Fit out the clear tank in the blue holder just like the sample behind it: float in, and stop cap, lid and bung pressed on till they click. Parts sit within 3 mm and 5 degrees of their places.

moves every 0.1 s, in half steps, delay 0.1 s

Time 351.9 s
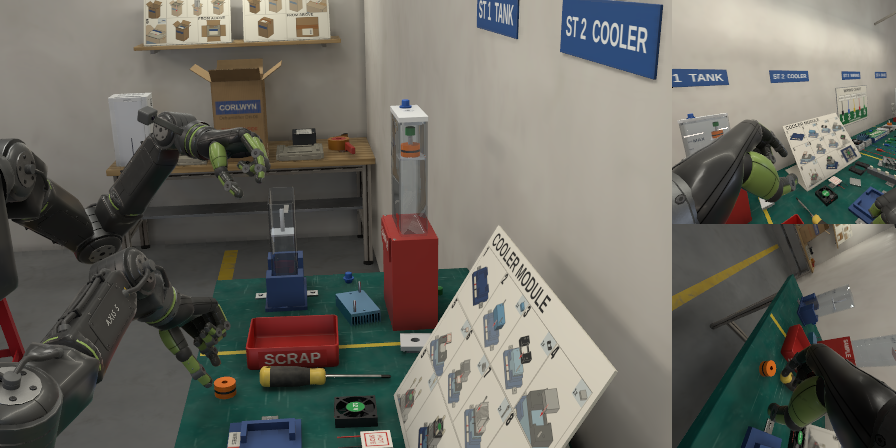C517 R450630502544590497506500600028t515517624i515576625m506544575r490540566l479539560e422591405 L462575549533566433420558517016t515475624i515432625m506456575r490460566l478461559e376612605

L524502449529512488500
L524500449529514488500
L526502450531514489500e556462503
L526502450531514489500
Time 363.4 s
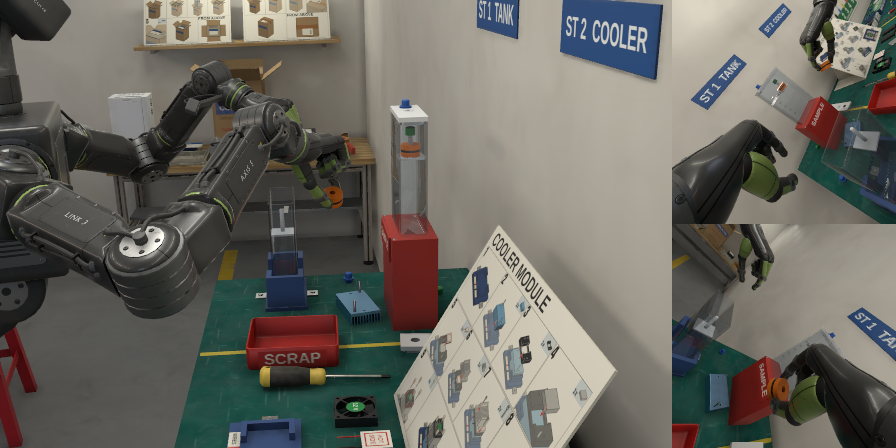C517 R494581561537589526530463588016t515525624i515568625m507545563r490543556l478542551e445576459 L470580635545589499426538555016t515475624i515432625m506456575r490460566l478461559e384593680

hold
hold
hold
hold
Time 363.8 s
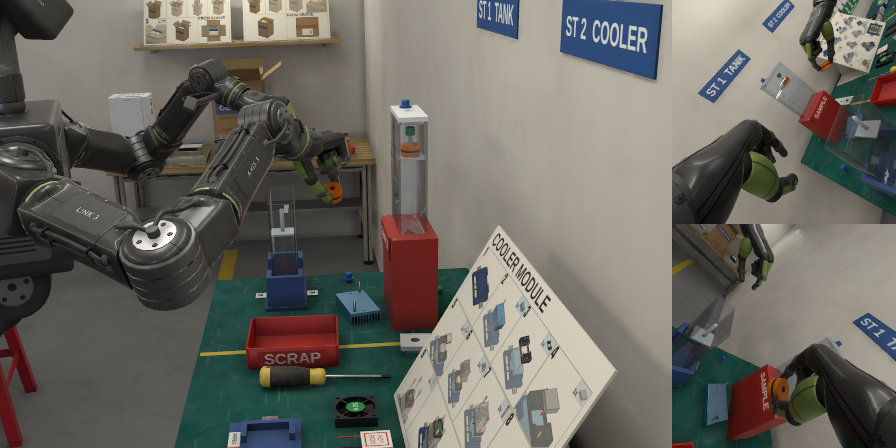C517 R494581565536589527528462588016t515525624i515568625m507545563r490543556l478542551e447576466 L469580638545589500425538554016t515475624i515432625m506456575r490460566l478461559e381593685

hold
hold
hold
hold
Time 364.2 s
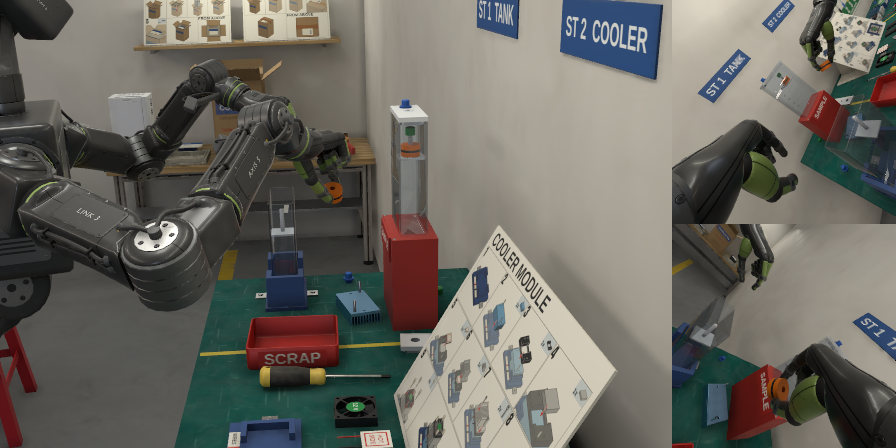C517 R494581566536589527528462588016t515525624i515568625m507545563r490543556l478542551e447576466 L469580639545589500425538554016t515475624i515432625m506456575r490460566l478461559e381593685

hold
R486480517494494498500
R471462539486488498500
R461446559478484495500
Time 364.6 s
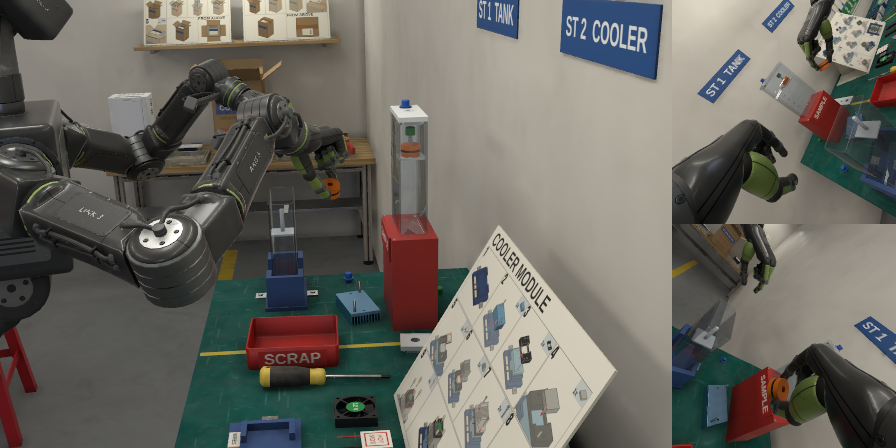C517 R492579568536590525525465590016t515525624i515568625m507545563r490543556l478542551e448575468 L469580638545589500425538554016t515475624i515432625m506456575r490460566l478461559e381593685

R453440569475482494500
R445444575473480494500
R442454578475480494500
R439470581477480493500
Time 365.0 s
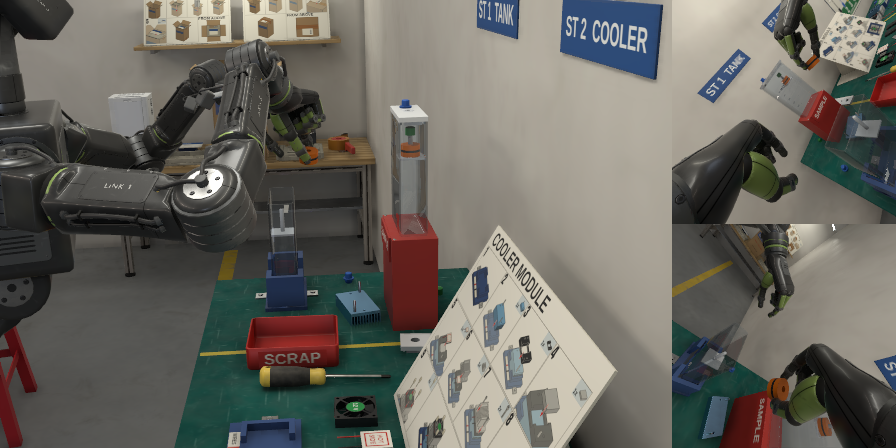C517 R482567584537592513511482598016t515525624i515568625m507545563r490543556l478542551e459565486 L469580639545589500425538554016t515475624i515432625m506456575r490460566l478461559e381593685

R439490581478482491500
R446524571482486490500e508476576
R459558556488488492500t501511497i502491498
R476580530493492496500
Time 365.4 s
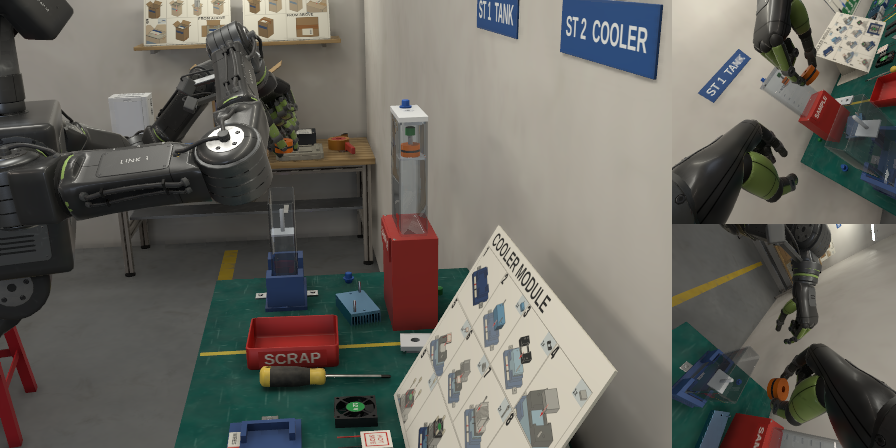C517 R470569601541591503498498600016t515525624i515568625m507545563r490543556l478542551e463556507 L469580639545589500425538554016t515475624i515432625m506456575r490460566l478461559e381593685

R492586506496496499500
R497570497
R499546497501498498500
R499522497
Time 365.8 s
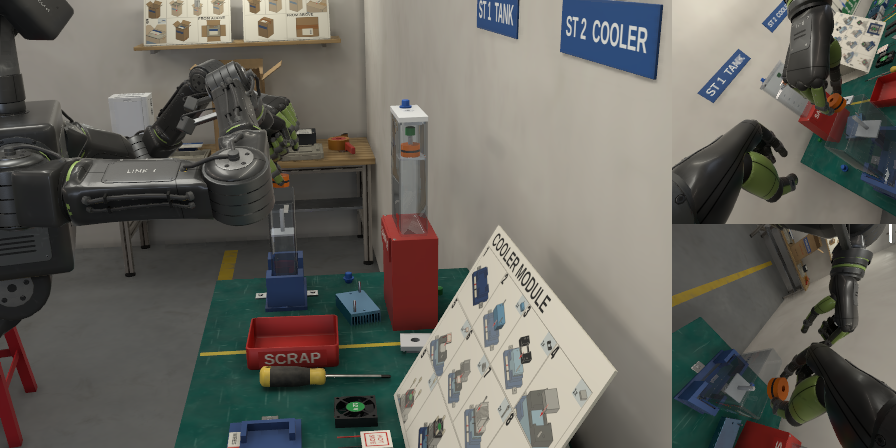C517 R468586603542591501495501600016t515526624i516568625m507545563r490543556l478542551e463564509 L469580639545589500425538554016t515475624i515432625m506456575r490460566l478461559e381593685

R499506497500500500500
hold
hold
R499498497
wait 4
R499498496
hold
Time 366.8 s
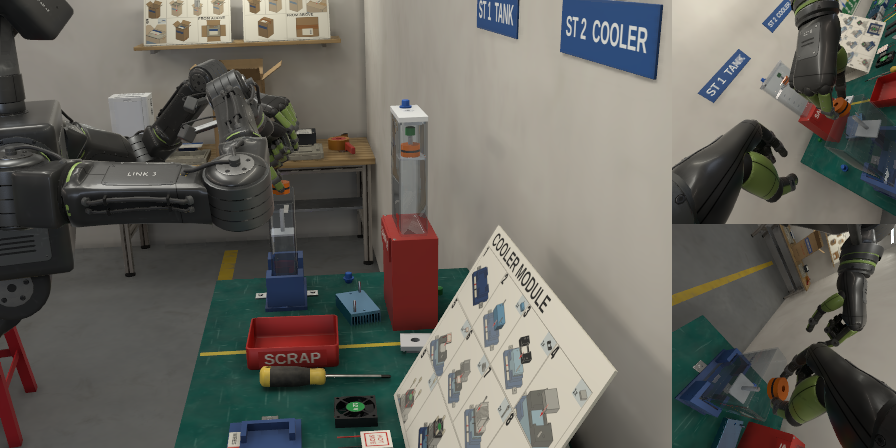C517 R468588603543590501495501600016t515526624i516568625m507545563r490543556l478542551e463566509 L469580639545589500425538554016t515475624i515432625m506456575r490460566l478461559e381593685

hold
hold
R496504492503500499500
R495512490504500499500
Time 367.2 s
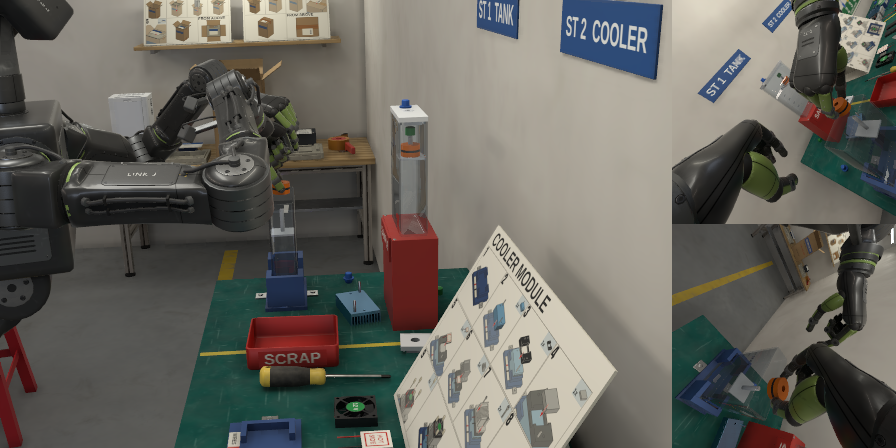C517 R468588603543590502495501600016t515526624i516568625m507545563r490543556l478542551e463566508 L469580639545589500425538554016t515475624i515432625m506456575r490460566l478461559e381593685

R496514492504500499500
R499514496
R501514498
R499514497
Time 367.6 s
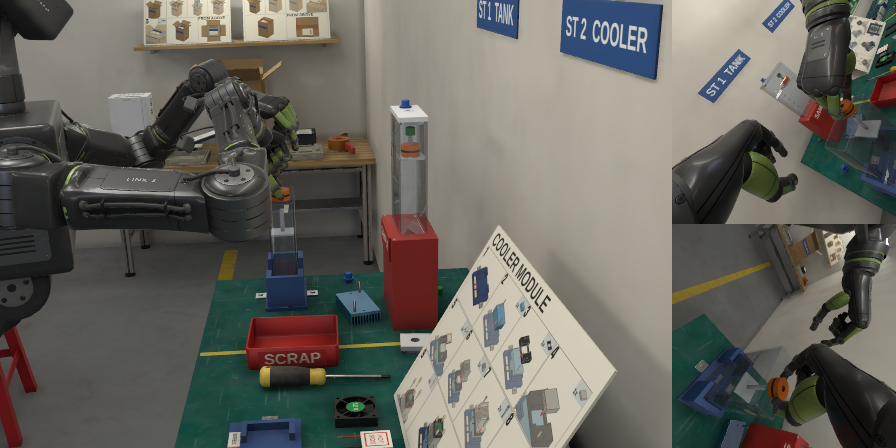C517 R468592602543590504495499600016t515526624i516568625m507545563r490543556l478542551e463569506 L469580639545589500425538554016t515475624i515432625m506456575r490460566l478461559e381593685

R499514497
R499514497
R499512497
R499510497
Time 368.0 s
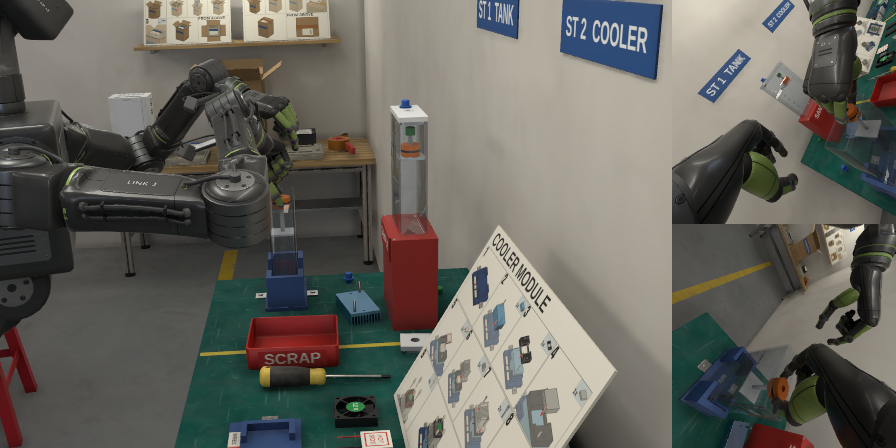C517 R468595602543590503495499600016t515526624i516568625m507545563r490543556l478542551e463571505 L469580639545589500425538554016t515475624i515432625m506456575r490460566l478461559e381593685

Rt502510498i501490498
hold
hold
R499500497
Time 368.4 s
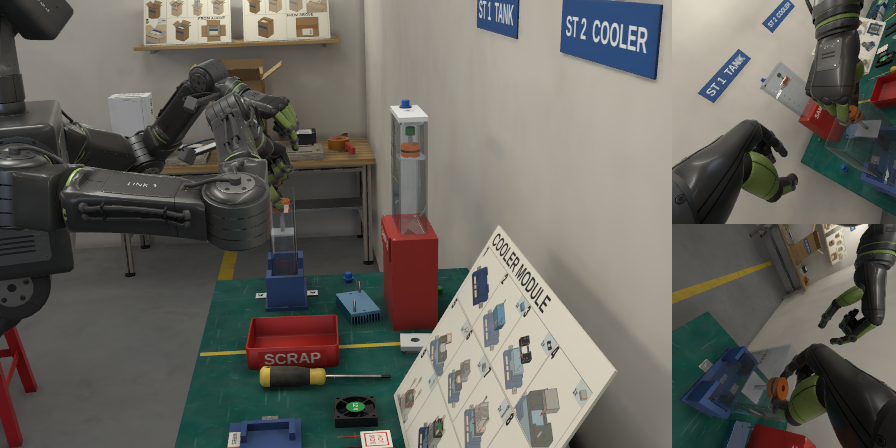C517 R468597602543590503495499600016t516526624i515569625m507545563r490543556l478542551e463572505 L469580639545589500425538554016t515475624i515432625m506456575r490460566l478461559e381593685

hold
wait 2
Rt500505499i500494499
Rt500499500i500499500
Rt500498500i500502500
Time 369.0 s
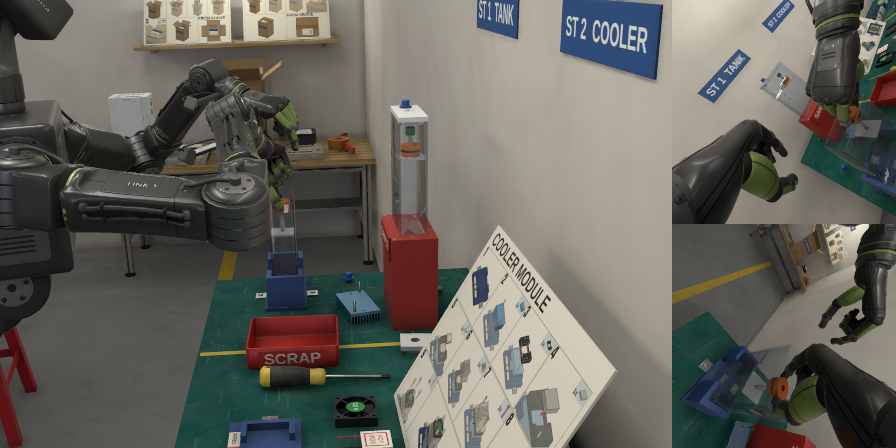C517 R468597602543590503495499600016t516526624i515569626m507545563r490543556l478542551e463572505 L469580639545589500425538554016t515475624i515432625m506456575r490460566l478461559e381593685

Rt500498500
hold
hold
R499482497
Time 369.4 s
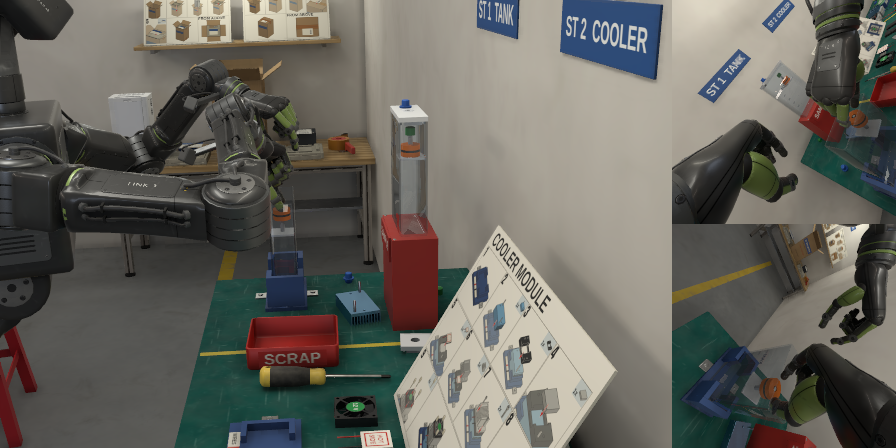C517 R468597602543590503495499600018t516525624i515571626m507545563r490543556l478542551e463572505 L469580639545589500425538554016t515475624i515432625m506456575r490460566l478461559e381593685

R499456497
R505440483t500498500m500499502r500499501l500499501
R515436459500502500500m500499505r500499502l500500503
R525450432t499499500m500498507r500498506l501498505e493474441
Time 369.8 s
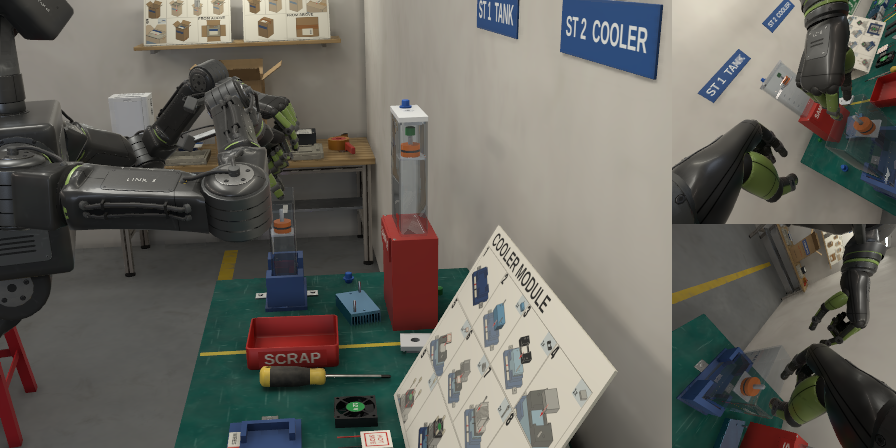C517 R469589601543590503495499600019t516524624i515571626m507545563r490543556l478542551e463568505 L469580639545589500425538554016t515475624i515432625m506456575r490460566l478461559e381593685

R533476414499502502500m500499507r500499504l500499503
R538494405499504502500m500500506l501498504
R538500405m500500502r500498503
R538500407500504500500m500500502r500498503l501499503
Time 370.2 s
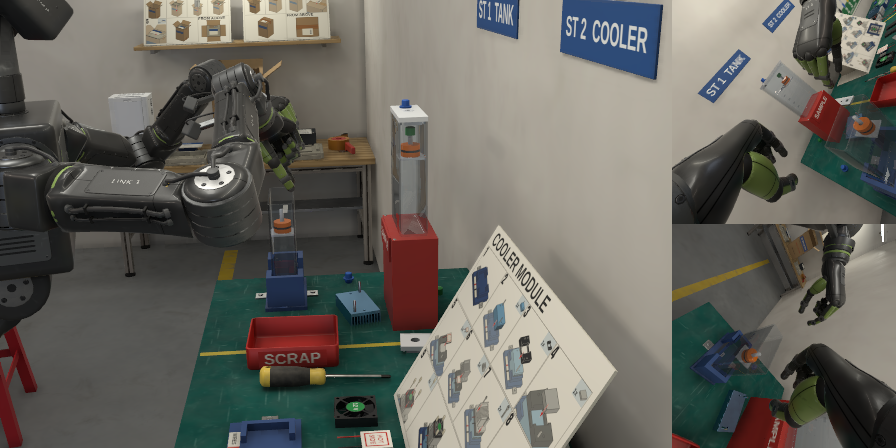C517 R476583584543590502497499600019t515523624i515571626m507543572r490541561l478540556e460566489 L469580639545589500425538554016t515475624i515432625m506456575r490460566l478461559e381593685

R538498407r500499503
R545498411500504500500
R555500417499504502500r500501501l500500501
R567498427497504501500r500501501
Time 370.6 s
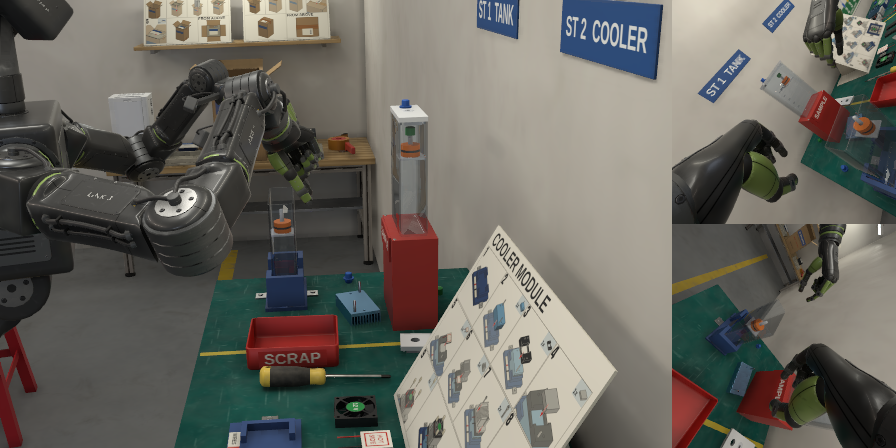C517 R485583563543590502499499600019t515523624i515571626m507543573r490539564l479539559e452568472 L469580639545589500425538554016t515475624i515432625m506456575r490460566l478461559e381593685

R577498440r500501501e488498484
R587498458498504499500r500500501e500496500
R594500473r500500501e514498521
R598502489500504500500e525502539
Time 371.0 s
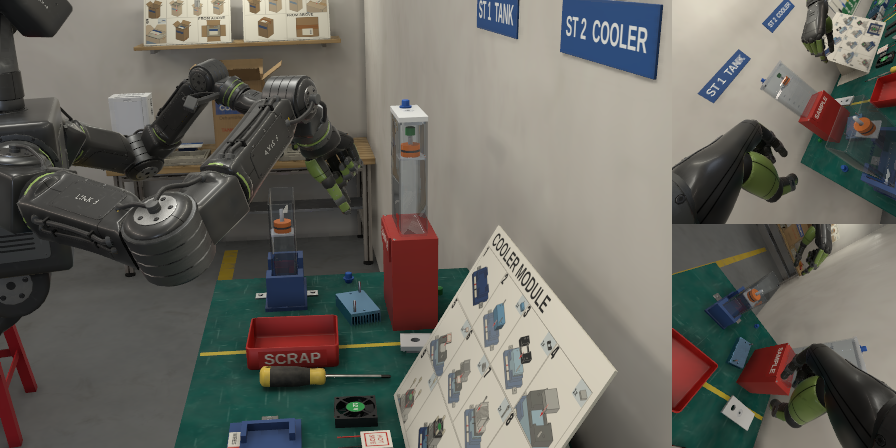C517 R502583549542591500502499600019t515523624i515571626m507543574r490540565l479539560e449568467 L469580638545589500425538554016t515475624i515432625m506456575r490460566l478461559e380592685

R599498498e533494554
R594508502498504499500
R589526505
R572552504499502497500
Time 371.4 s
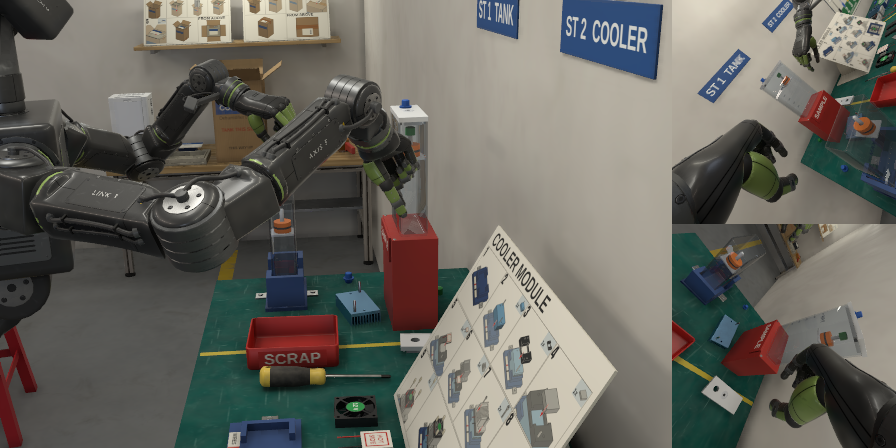C517 R524585547541591499504500600019t515523624i515571626m507543574r490540566l479539560e455568478 L469580639545589500425538554016t515475624i515432625m506456575r490460566l478461559e381593685

R547576502
R525590501
R508596500501502498500
R497598501
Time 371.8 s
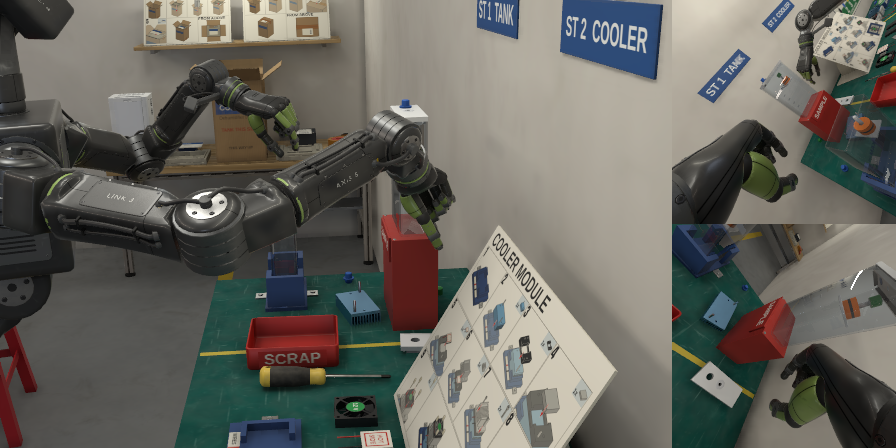C517 R536601548541591498505500600019t515523624i515571626m507543574r490540566l479539560e458574485 L469580639545589500425538554016t515475624i515432625m506456575r490460566l478461559e381593685

R496598501e491540495
R496594501
R496588499
R497568501
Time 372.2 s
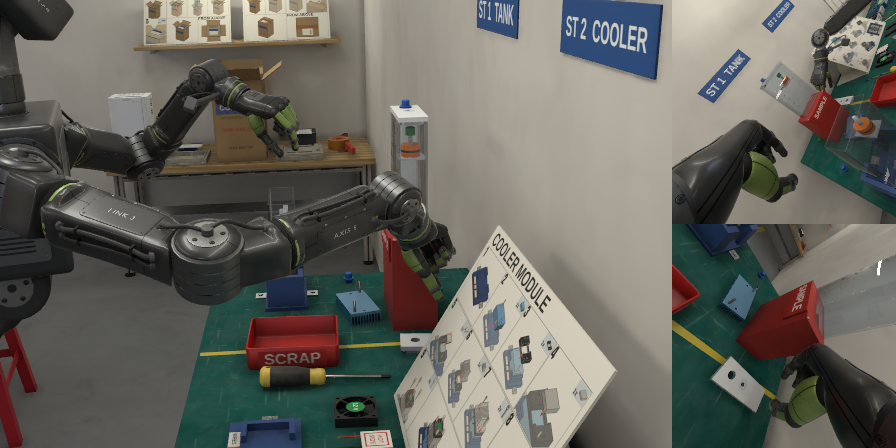C517 R536623548541591498506500600019t515523624i515571626m507543574r490540566l479539560e455583484 L469580639545589500425538554016t515475624i515432625m506456575r490460566l478461559e381593685

R497544501
R498522499
R498508499
R498500499
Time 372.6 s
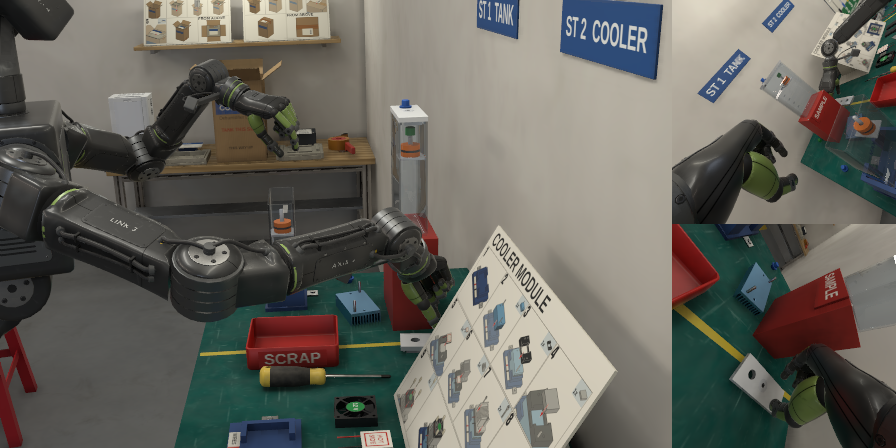C517 R536634548542591498506500600019t515523624i515571626m507543574r490540566l479539560e454589485 L469580639545589500425538554016t515475624i515432625m506456575r490460566l478461559e381593685

hold
R498498499
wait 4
R497498501
hold
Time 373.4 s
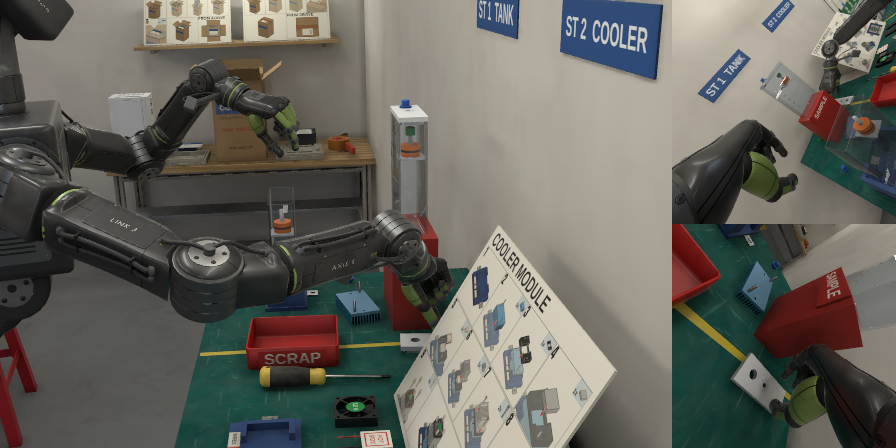C517 R536635548542591498506500600019t515523624i515571626m507543574r490540566l479539560e454589485 L469580639545589500425538554016t515475624i515432625m506456575r490460566l478461559e381593685

hold
hold
R497516501t500488500i500512500
R497536503501500498500t500485500i500514500
R497538503
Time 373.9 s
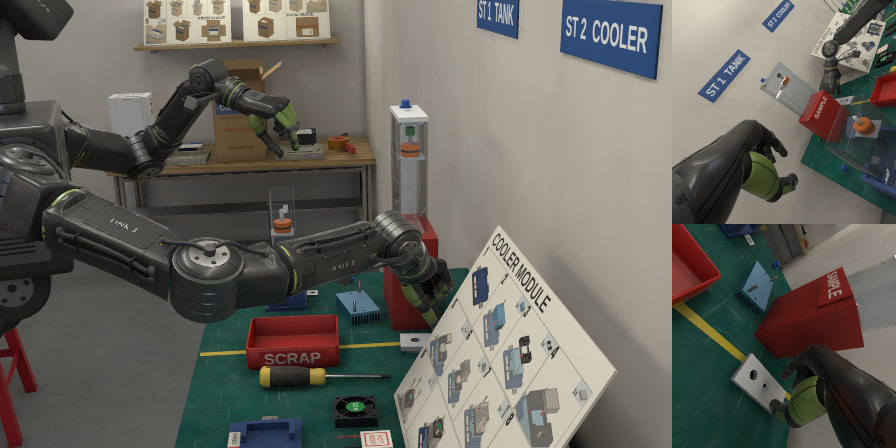C517 R536636548542591498506500600022t515521624i515574626m507543574r490540566l479539560e454589485 L469580639545589500425538554016t515475624i515432625m506456575r490460566l478461559e381593685

R497528501t500494500
R498516499
R498504499
hold
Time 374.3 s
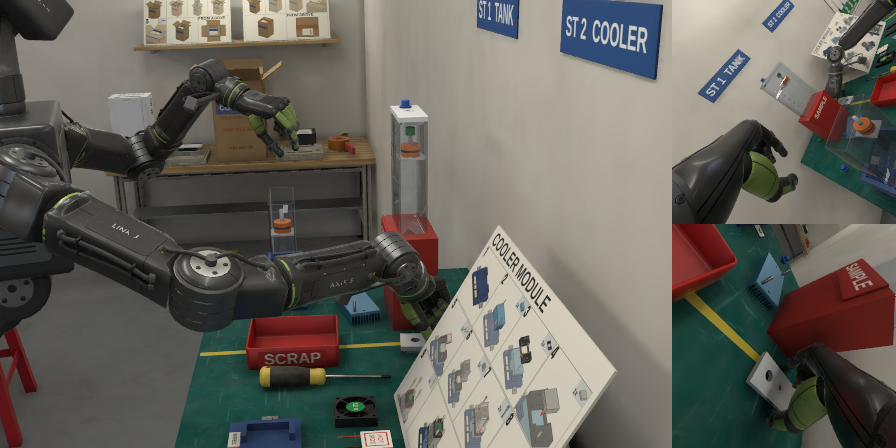C517 R536643549542591498506500600041t515508624i515585626m507543574r490540566l479539560e453593487 L469580639545589500425538554016t515475624i515432625m506456575r490460566l478461559e381593685

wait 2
Rt500507500i500496500
hold
Ri500496500
Rt500504500i500495500
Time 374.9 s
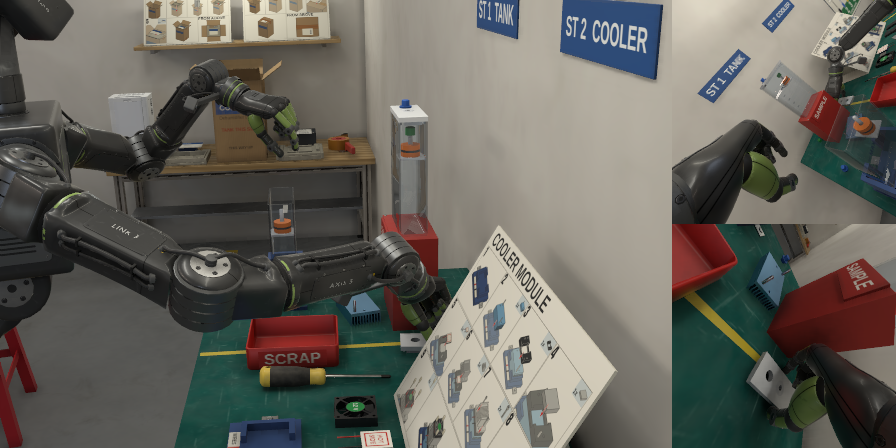C517 R536643549542591498506500600034t515514624i515582626m507543574r490540566l479539560e453593487 L469580639545589500425538554016t515475624i515432625m506456575r490460566l478461559e381593685

Rt500503500i500495500
Rt500503500i500495500
Rt500499500i500498500
Rt501506499i501493499r500500499l500501499
Rt501514498i501485497m500500497r500500497l501500498
Rt501521496i502480496l501500497
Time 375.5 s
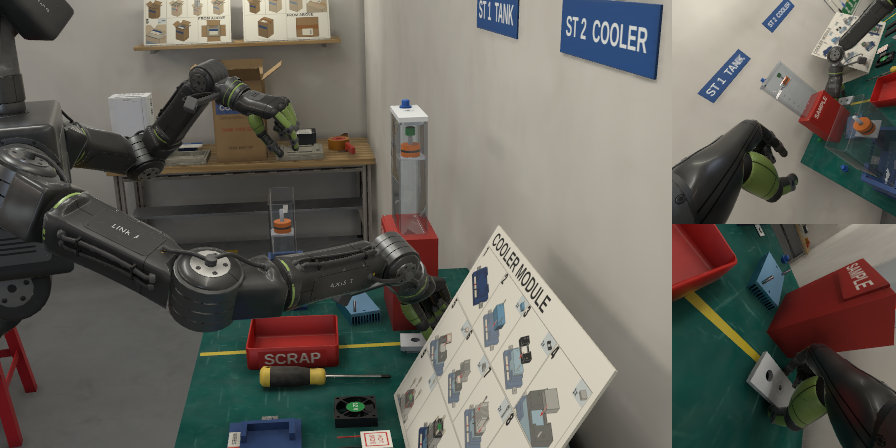C517 R536643549542591498506500600029t515515624i515577626m507543574r490540566l478539559e453593487 L469580639545589500425538554016t515475624i515432625m506456575r490460566l478461559e381593685

Rm500500497r500500497l501501497
Rt501522496i502480496m500500497r500500497l501500497
Rm500500497r500500497l501500498
Rm500500497r500500497l500500498
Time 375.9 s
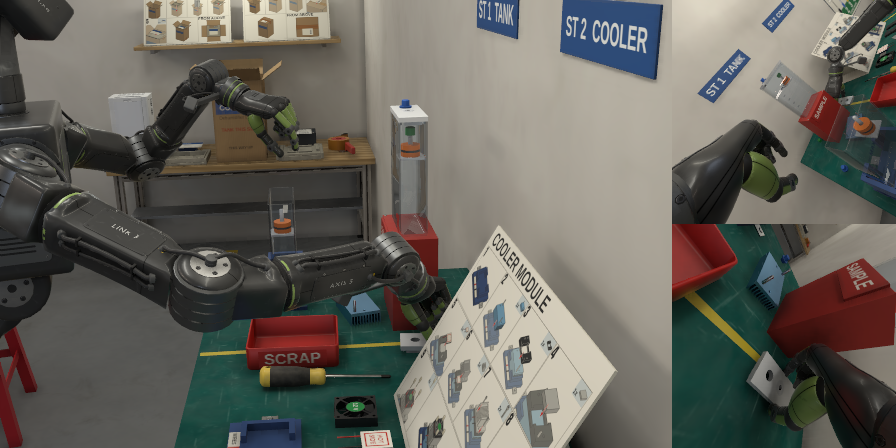C517 R536643549542591498506500600027t515517624i515575625m507543570r490540562l479540556e453593487 L469580639545589500425538554016t515475624i515432625m506456575r490460566l478461559e381593685

hold
R498484499t501520496m500500497r500501497l500500498
R498458499
R498428499m500500497l500501498e507466490
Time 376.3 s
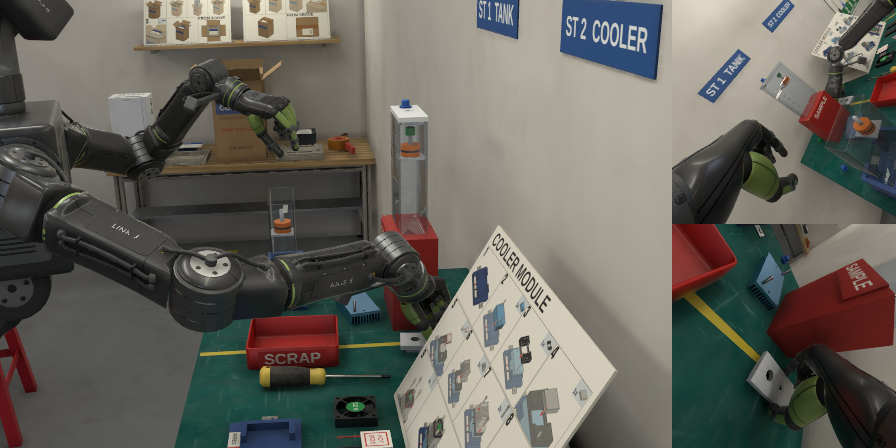C517 R536643549542591498506500600027t515517624i514576625m507543567r490540559l479540554e453592486 L469580639545589500425538554016t515475624i515432625m506456575r490460566l478461559e381593685

R498408499e510454488
R498396499502502501500m500501498r499501499
R496394501
R487392500501500503500m500502499l500501499
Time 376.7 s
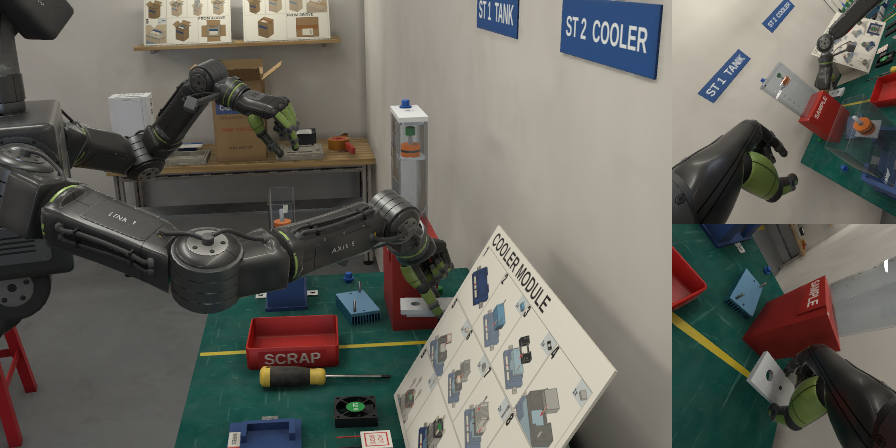C517 R536624549542591498506499600027t515517624i514576625m507543563r490541557l479540552e455584483 L469580639545589500425538554016t515475624i515432625m506456575r490460566l478461559e381593685

R473396500503500503500r500501499
R451410501508504502500
R429428501515510505500
R410448499521512507500e465492432
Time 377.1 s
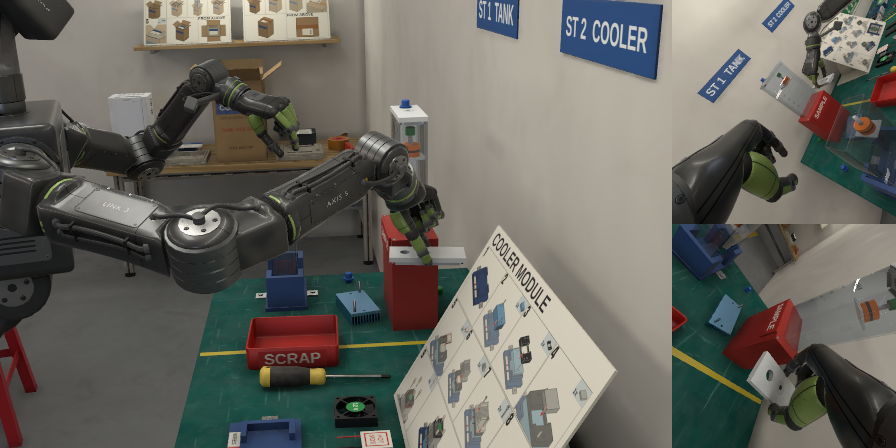C517 R530602549541591501508496600028t515517624i514576625m507545562r490542556l478541551e455576479 L469580639545589500425538554016t515475624i515432625m506456575r490460566l478461559e381593685

R401464500521510507500
R399470508520510508500
R404468518522510509500
R416462534523512507500
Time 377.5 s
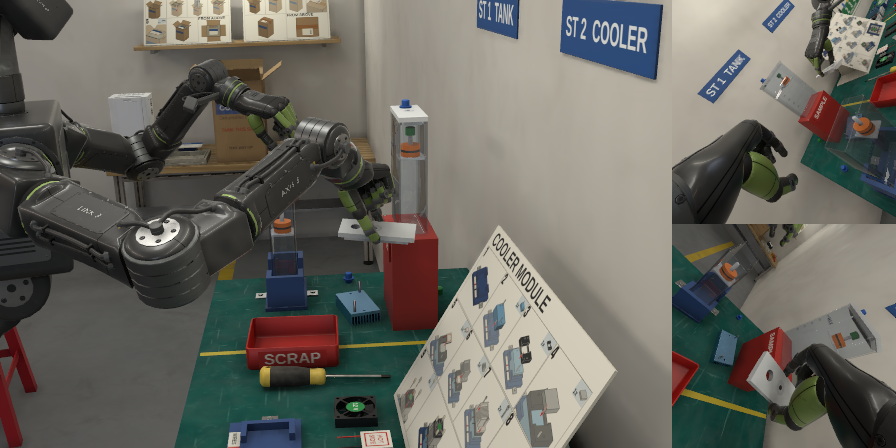C517 R509593550538592511517481597028t515517624i514576625m507545562r490542556l478541551e446575465 L469580638545589500425538554016t515475624i515432625m506456575r490460566l478461559e381593685

R435454553523514505500
R457456558522512505500
R476464549516508503500
R488476532510504501500
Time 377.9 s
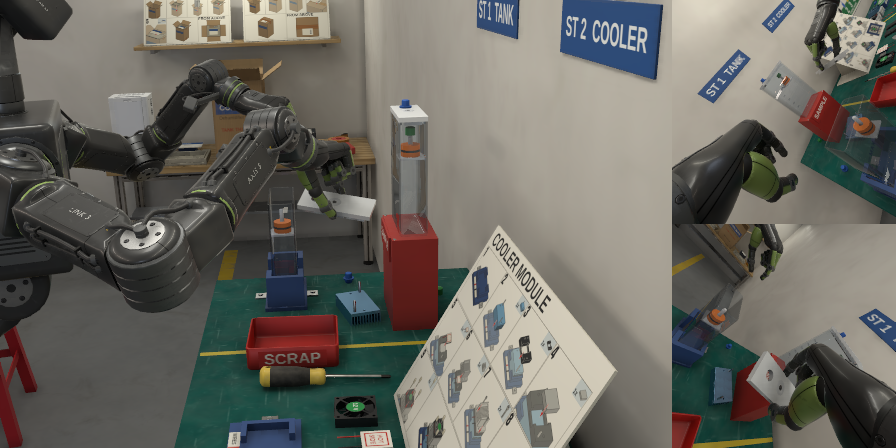C517 R495584561536590523527466590028t515517624i514576625m507545562r490542556l478541551e445575463 L469580639545589500425538554016t515475624i515432625m506456575r490460566l478461559e381593685

hold
R497496501
hold
hold
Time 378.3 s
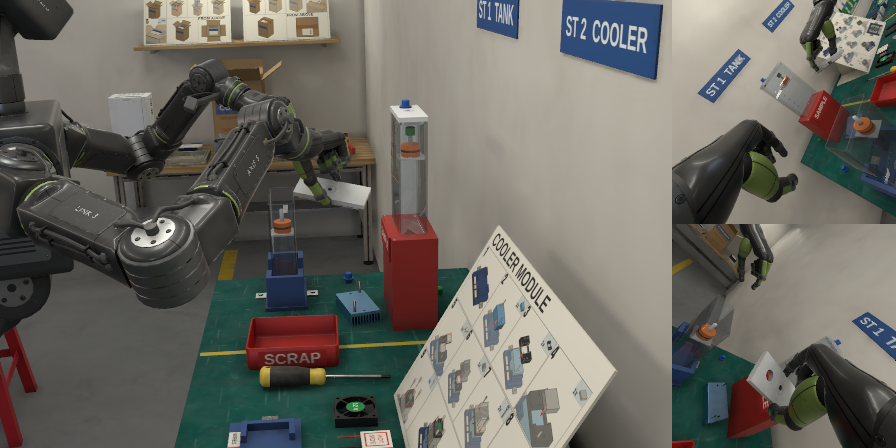C517 R494581565536589526529462588028t515517624i514576625m507545562r490542556l478541551e447575465 L469580639545589500425538554016t515475624i515432625m506456575r490460566l478461559e381593685

B500502498
B500507492
B500514484
B500521475
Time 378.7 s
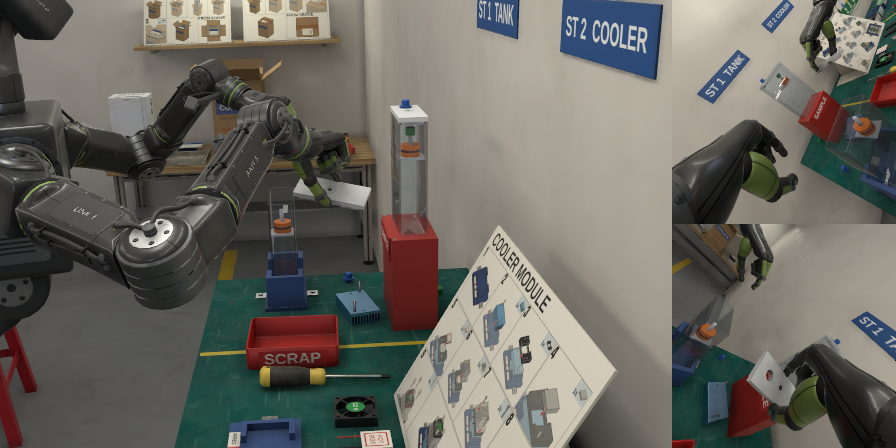C517 R493581564536589526530462588028t515517624i514576625m507545562r490542556l478541551e445575466 L470580638545589500425538555016t515475624i515432625m506456575r490460566l478461559e382593686

B500529466
Rt500520496r500501500 B501536458
B501541451
B501547444
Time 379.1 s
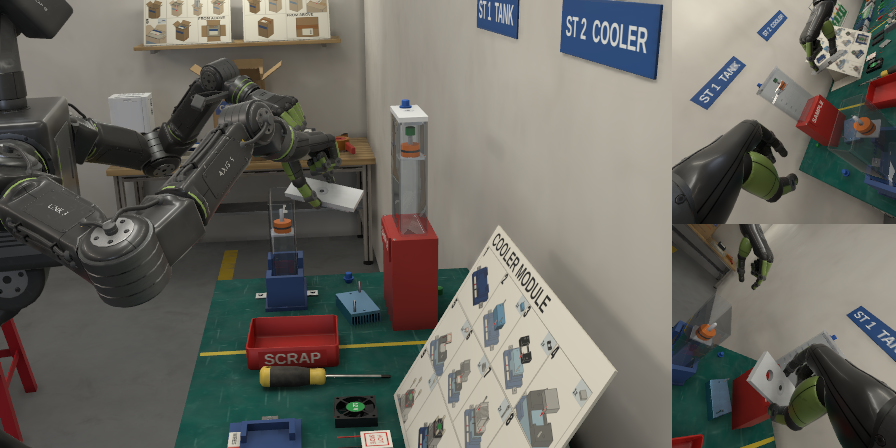C517 R489581563539589522538462584028t515517624i514576625m507545562r490542556l478541551e432575469 L473580638544589495431538562016t515475624i515432625m506456575r490460566l478461559e390593695

B502552438
B503556434
B503560429
B503563426
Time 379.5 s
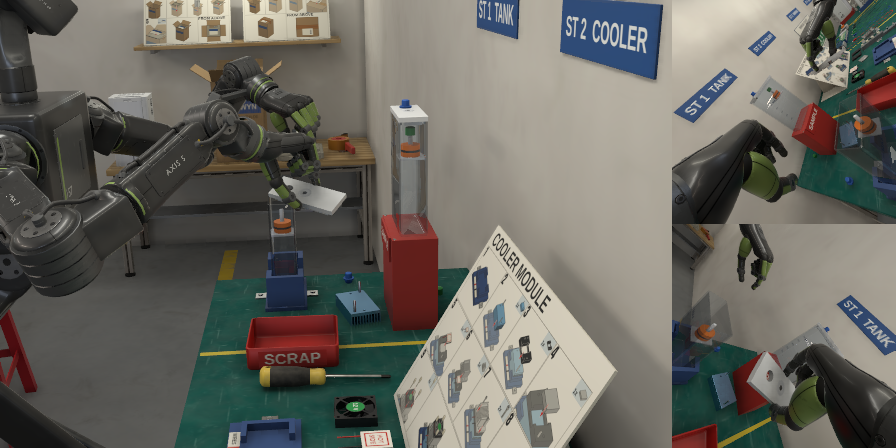C517 R482581560542589515553462576028t514517624i514576625m507545562r490543556l478541551e408575479 L480580637543589487444538574016t515475624i515432625m506456575r490460566l478461559e409593708

B503565423
B503566422
B504567420
B504566421
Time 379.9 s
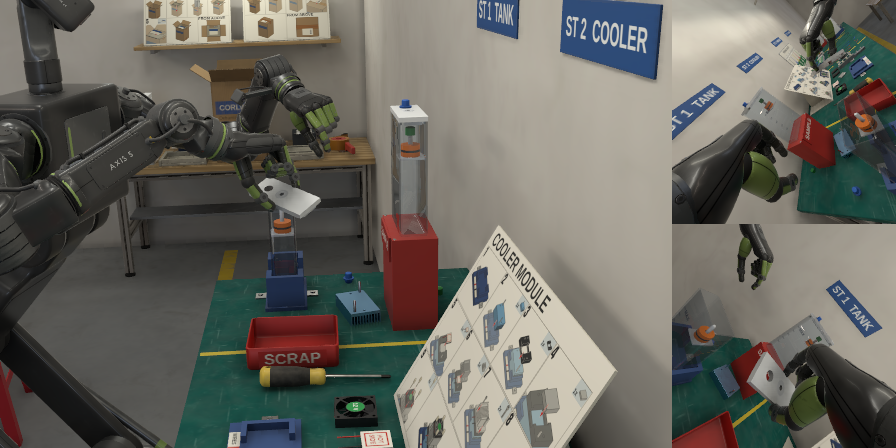C517 R472581559545589504570462561028t514517624i514576625m507545562r490543556l478541551e381575497 L488580635538589477463538585016t515475624i515432625m506456575r490460566l478461559e436593720

B504564423
B503563426
B503560429
B502556433
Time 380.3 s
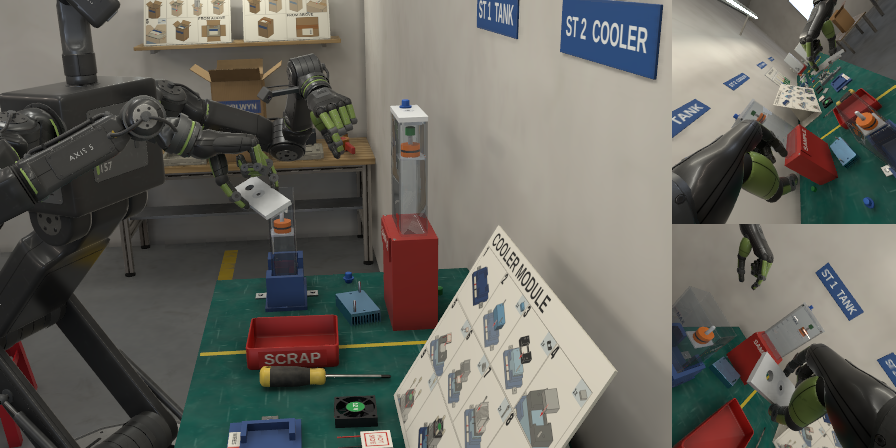C517 R462581560544589494582462543028t514517624i514576625m507545562r490543556l478541551e359575522 L496580630532589469484538591016t515475624i515432625m506456575r490460566l478461559e465593725

B502552438
B502547444
B501542451
B501535458
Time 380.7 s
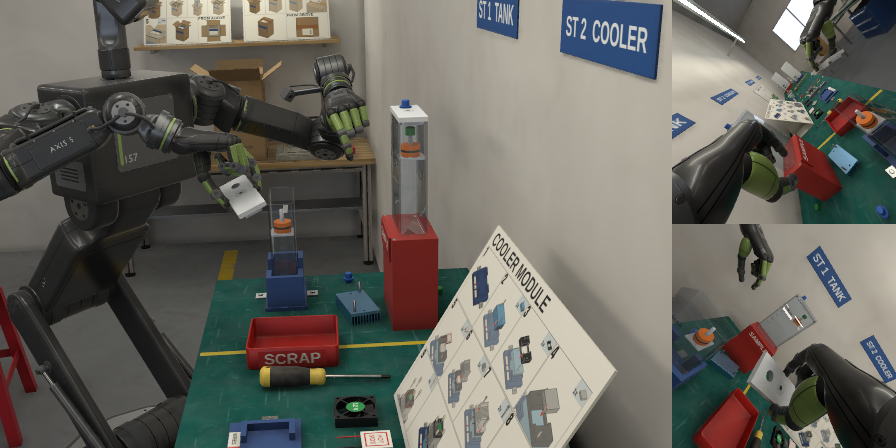C517 R454581563542589485589463526028t514517624i514576625m507545562r490543556l478541551e345575545 L501580625525589463502538593016t515475624i515432625m506456575r490460566l478461559e489593723

B501529466
B500522474
B500514483
B500507491
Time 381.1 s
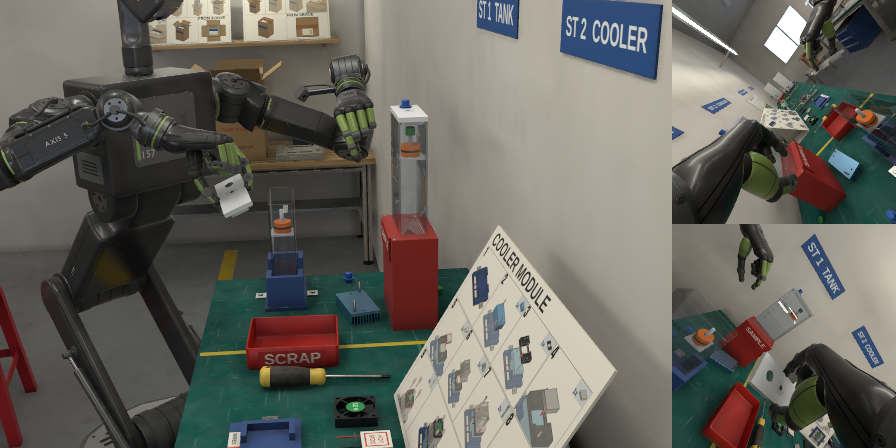C517 R451581565540589480591463516028t514517624i514576625m507545562r490543556l478541551e340575560 L504580621521589460512538592016t515475624i515432625m506456575r490460566l478461559e503593721

hold
hold
hold
hold
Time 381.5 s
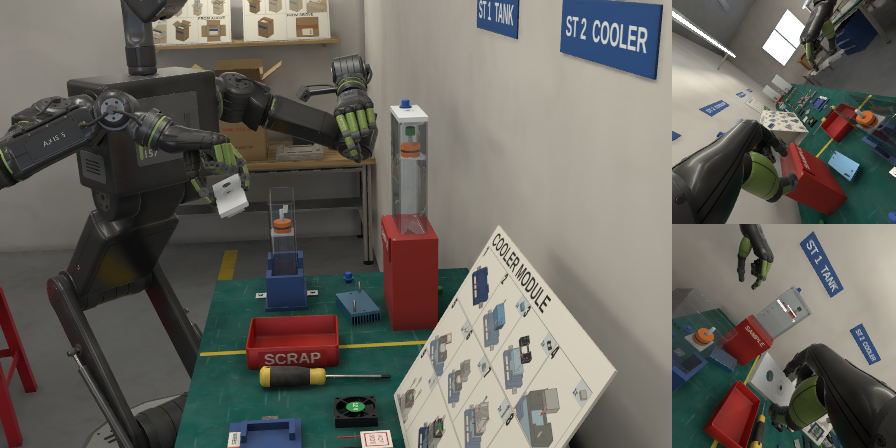C517 R450581565540589480592462515028t514517624i514576625m507545562r490543556l478541551e339575562 L504580620520589460514538592016t515475624i515432625m506456575r490460566l478461559e505593720

L503500503
L518508508503494503500
L538518512506486508500
L560530515508480513500
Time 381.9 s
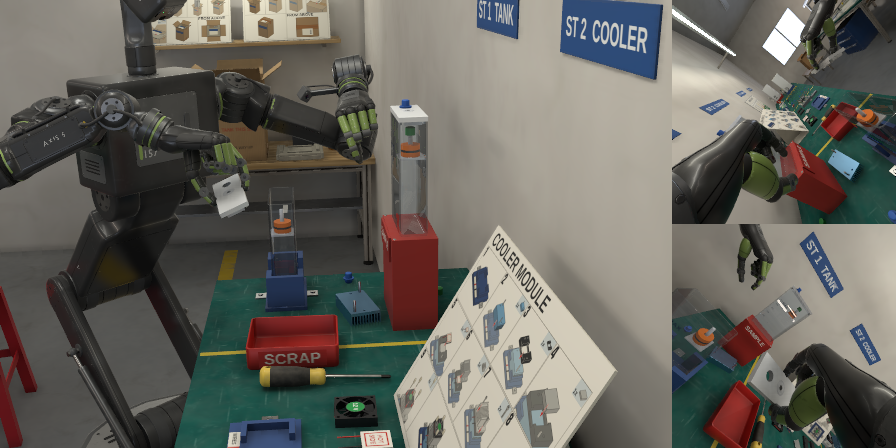C517 R450581565540589480592462515028t514517624i514576625m507545562r490543556l478541551e339575561 L506581621520590461512537592016t515475624i515432625m506456575r490460566l478461559e505593721

L574536519512476514500
L579538521514474515500
Rt502520496 L580540519514474517500
L574542513512474516500
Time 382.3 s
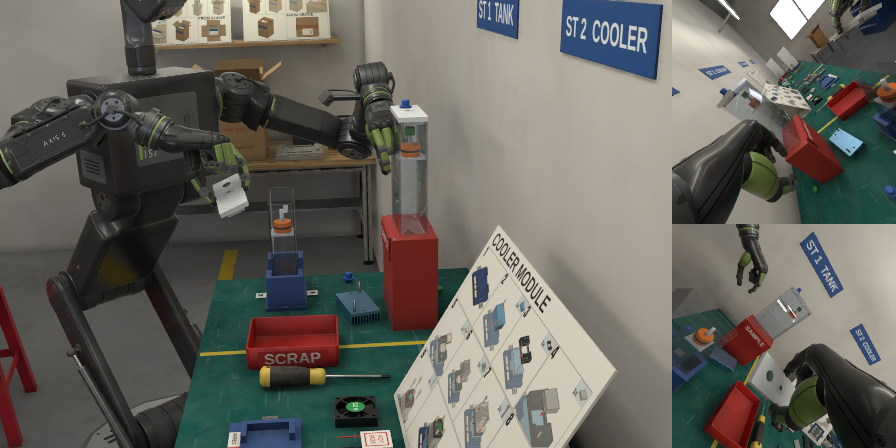C517 R450581565540589480592462515028t514517624i514576625m507545562r490543556l478541551e339575561 L521589625516595473492529595016t515475624i515432625m506456575r490460566l478461559e504593723

L566544502512474514500
L559550485512474516500
L548556467511474518500
L535560448509476518500
